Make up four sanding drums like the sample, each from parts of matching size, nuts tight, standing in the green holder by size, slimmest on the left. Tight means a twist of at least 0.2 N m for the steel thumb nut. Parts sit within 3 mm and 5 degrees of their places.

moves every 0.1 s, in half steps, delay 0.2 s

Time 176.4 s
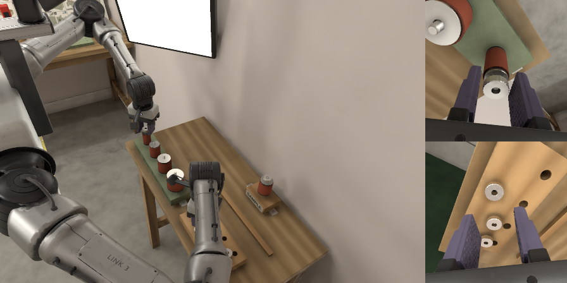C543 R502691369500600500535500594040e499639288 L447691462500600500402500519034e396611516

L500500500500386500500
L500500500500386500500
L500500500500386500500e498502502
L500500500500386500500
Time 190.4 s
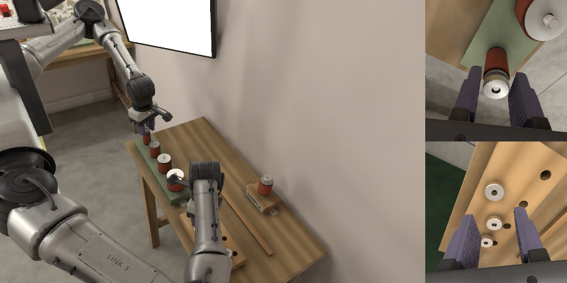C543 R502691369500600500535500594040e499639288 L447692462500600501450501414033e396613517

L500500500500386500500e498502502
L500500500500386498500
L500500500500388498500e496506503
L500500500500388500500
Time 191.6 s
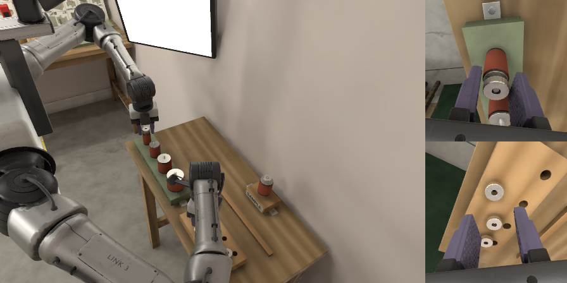C543 R502691369500600500535500594040e499639288 L447692462500600501594500533032e395616517

L500498500500514500500
L500498500500552500500
L500500500500590500500e500494500
L500500500500608500490
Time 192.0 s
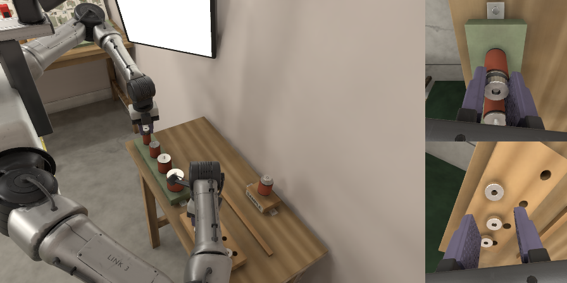C543 R502691369500600500535500594040e499639288 L447692462500600501595500532024e396616517

L500500500500612500500
L500500500500614502500e504494497
L500500500500614502500
L498500500500612502500e500492500
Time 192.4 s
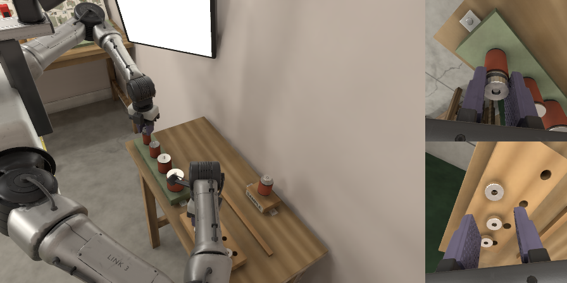C543 R502691369500600500535500594040e499639288 L447692462501600501590500456024e396615517

L498500500500614502500
L498500500500614502500e505492495
L498500500500614502500
L498500500500612502500
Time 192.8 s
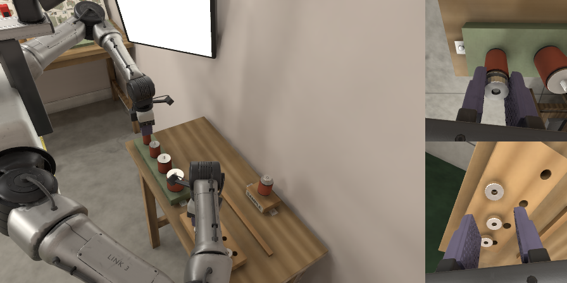C543 R502691369500600500535500594040e499639288 L447692462501600500528500404024e396614517

L498500500502612502500e502494500
L498500500502614502500
L498500500500614502500e504490497
L498500500500614502500
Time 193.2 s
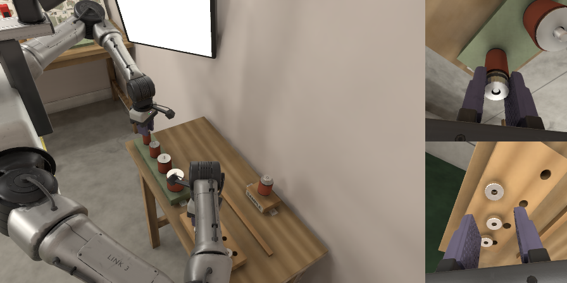C543 R502690369500600500535500594040e499639288 L447692462501600500448500415024e396613517

L498500500500614500500
L498500500500612500500e502494498
L500500500502612500500
L500500500502614502500
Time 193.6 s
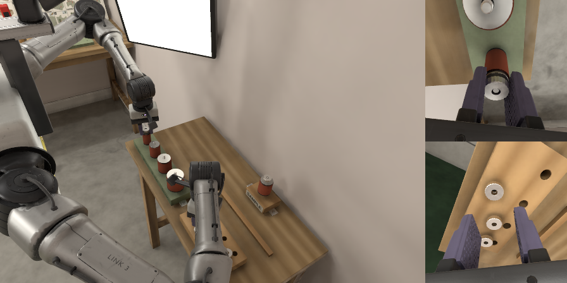C543 R502691369500600500535500594040e499639288 L447692462501600500400500491024e396612516

L500500502500614502500e500494500
L500500502500614500500
L500500502500614500500
L500500500502614500500e504494497
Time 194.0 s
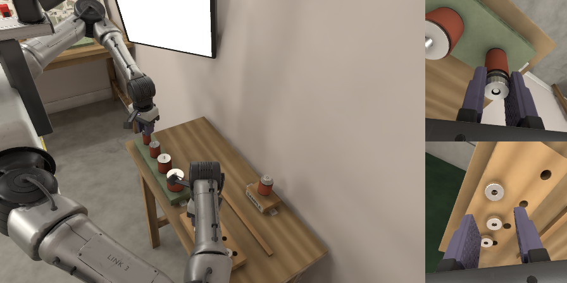C543 R502691369500600500535500594040e499639288 L447692462500600500419500559024e397611516

L500500500502612500500
L500500500500614500500
L500500502500614500510e502494498
L500500500500614500500
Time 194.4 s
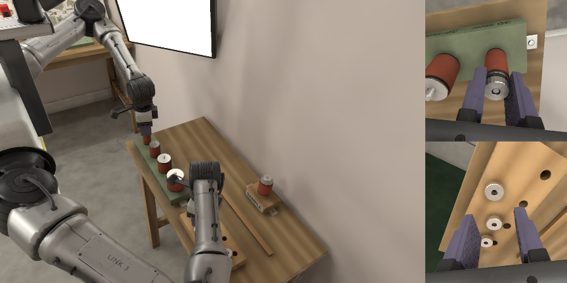C543 R502691369500600500535500594040e499639288 L447692462500600500500500600024e397611516

L500500500500606500500
L500498500500566500500
L500500500500524500500
L500500500
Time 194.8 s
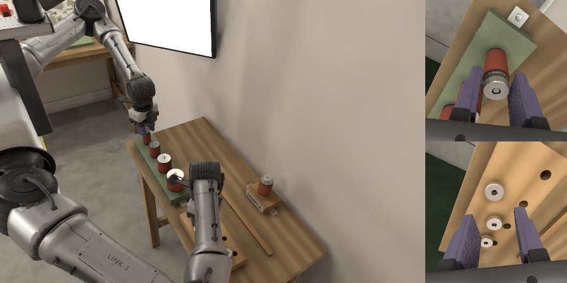C543 R502691369500600500535500594040e499639288 L447692462500600500562500578034e397610516

hold
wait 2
L500500500500454500500e502496498
L500500500500410500500
L500500500500390500500
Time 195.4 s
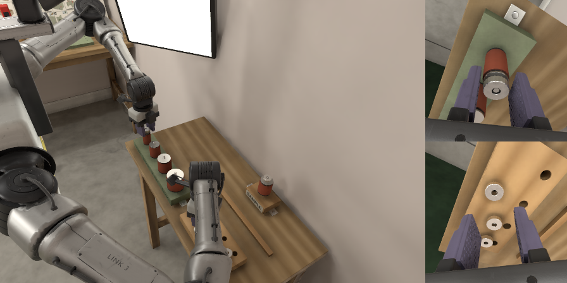C543 R502691369500600500535500594040e499639288 L447692462500600500565500576034e397610516

L500500500500388500500e500502500
L500500500500388500500
L500500500502390500500
L500500500500388500500e498502502
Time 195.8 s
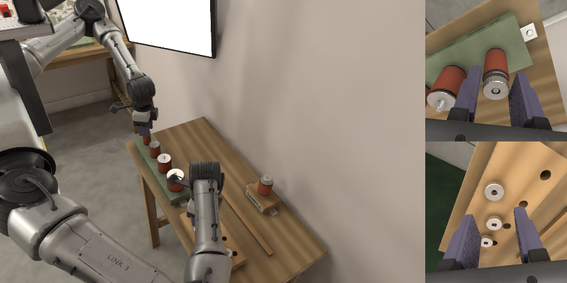C543 R502691369500600500535500594040e499639288 L447692462500600500498500600034e397610516

L500500500500388500500
L500500500500388500500
L500500500500388500500e500502500
L500500500500388500500
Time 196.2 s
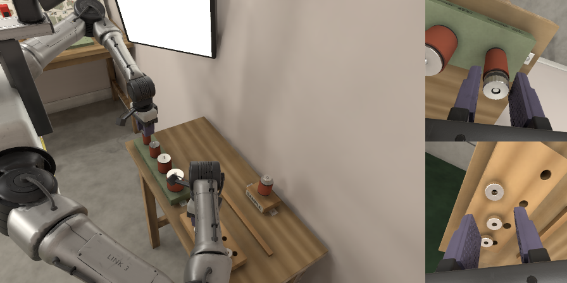C543 R502690369500600500535500594040e499639288 L447692462500600500426500567034e397611516

L500500500500388500500
L500500500500390500500e500502500
L500500500502390500500
L500500500502388500500
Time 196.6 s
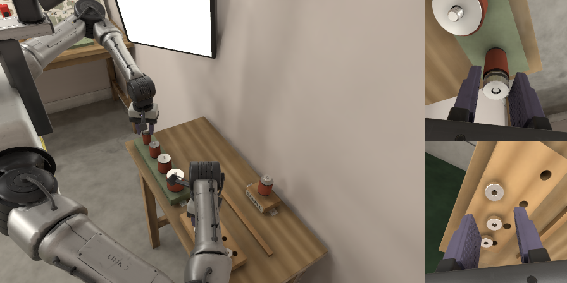C543 R502691369500600500535500594040e499639288 L447692462500600500400500492034e397612516

L500500500500388500500e500504500
L500500500500388498500
L500500500500388498500
L500500500500388500500e498504502
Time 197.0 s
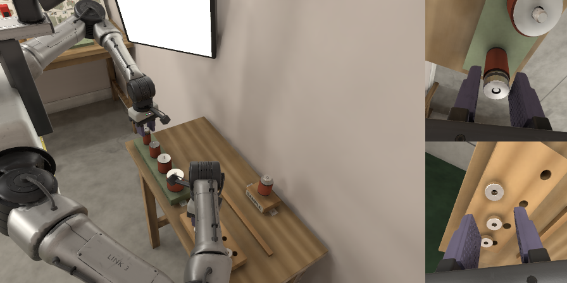C543 R502691369500600500535500594040e499639288 L447692462500600501438500422034e397613516

L500500500498388500500
L500500500500388500500
L500500500500388500500e500502500
L500500500500388500500
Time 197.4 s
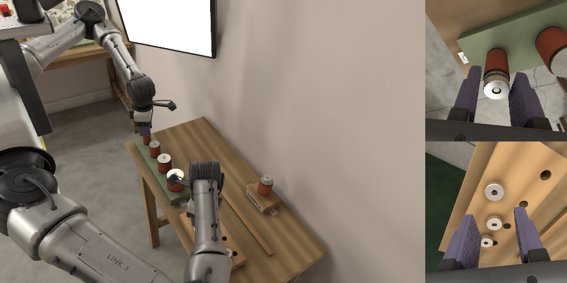C543 R502690369500600500535500594040e499639288 L447692462500600500514500401034e396614517

L500500500500396498482
L500500500500430498500
L500500500500468500500
L500500500500494500500
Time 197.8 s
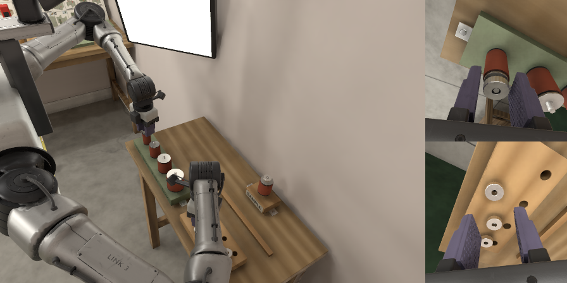C543 R502691369500600500535500594040e499639288 L447692462500600500581500442034e396615517

L500500500500512500500
L500500500500550500500e505492495
L500500500500586500500
L500500500500604500500
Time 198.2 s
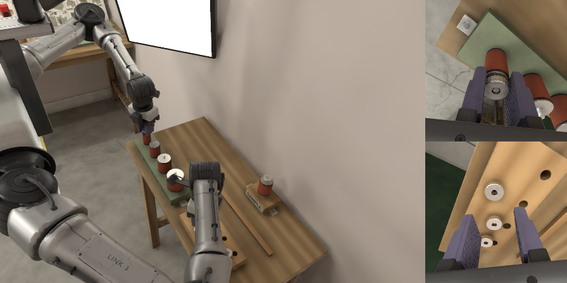C543 R502691369500600500535500594040e499639288 L447692462500600500587500450024e395616517

L500500500500608500500e502494498
L498500500500608502500
L498500500500608502500
L498500500500608500500e505494495
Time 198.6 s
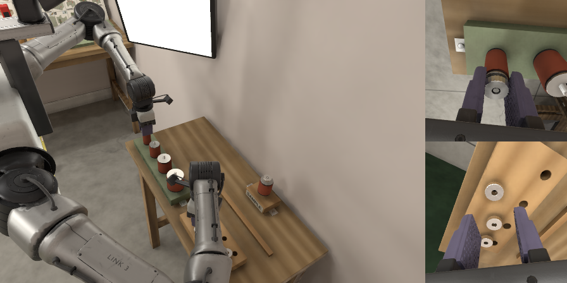C543 R502691369500600500535500594040e499639288 L447692462501600500535500406024e396614517

L498500500500608500500
L500500500502608502500
L500500500502608502500
L498500500500608500500e502492498
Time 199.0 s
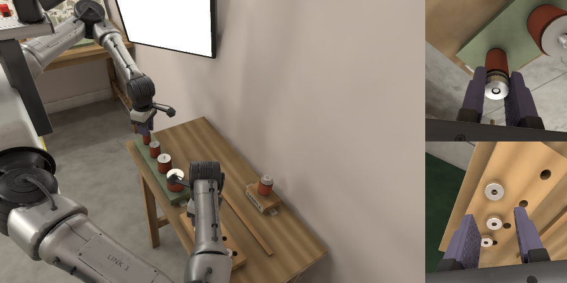C543 R502690369500600500535500594040e499639288 L447692462501600500458500409024e396613517

L498500500500608500500
L500500500502608502500
L500500500502608502500e504494497
L500500502500608500500
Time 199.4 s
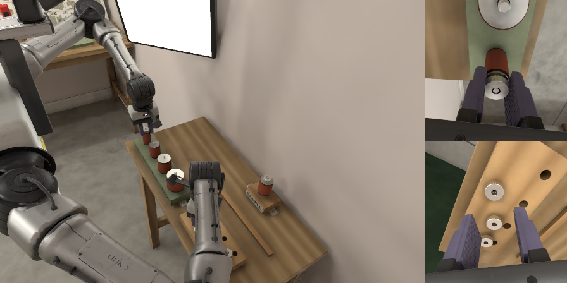C543 R502691369500600500535500594040e499639288 L447692462500600500403500476024e397612516

L498500502500608500500
L500500500500608500500e500492500
L500500500502608500500
L500500500500608500500
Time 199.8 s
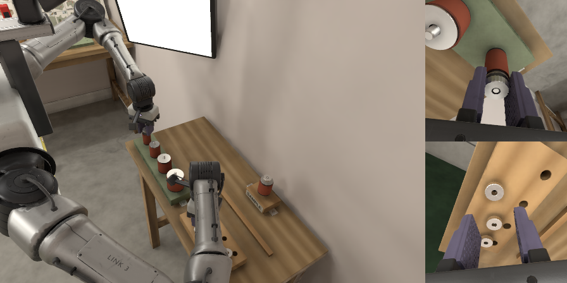C543 R502691369500600500535500594040e499639288 L447692462500600500410500543024e396612516

L500500500500600500500e502494498
L500500500500564500500
hold
L500500500500504500500
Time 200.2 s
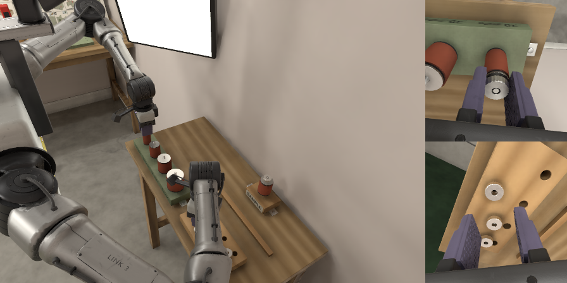C543 R502691369500600500535500594040e499639288 L447692462500600500471500596024e397610516

hold
L500500500500506500500
L500500500500530500500
L500500500500556500500
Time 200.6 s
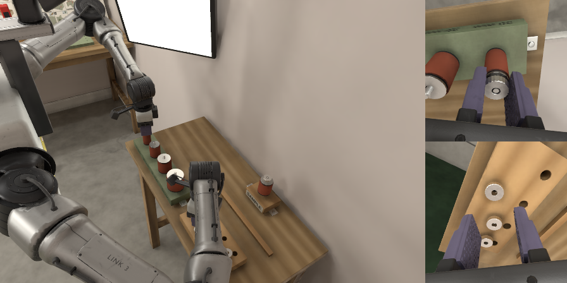C543 R502691369500600500535500594040e499639288 L447692462500600500475500597024e397610516

L500500500500570500500
L500500500502568500500
L500498500502544500500
L500498500500518500500
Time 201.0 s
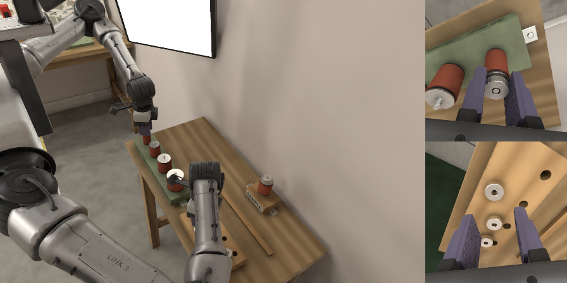C543 R502691369500600500535500594040e499639288 L447692462500600500508500600024e397611516

hold
hold
R500518500 L500500500500472500500e500494500
R500534500 L500500500500446500511
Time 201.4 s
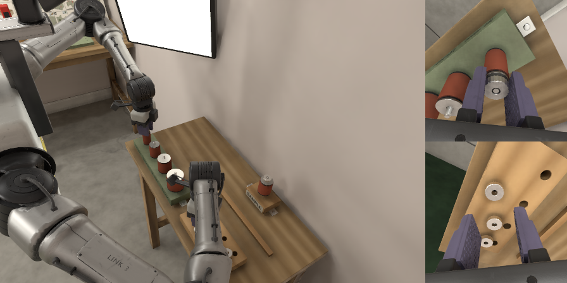C543 R502691369500600500535500594040e499639288 L447692462500600500527500596024e397611516

R498538500 L500500500500456500500
R500532500500502500500
R500518500
hold
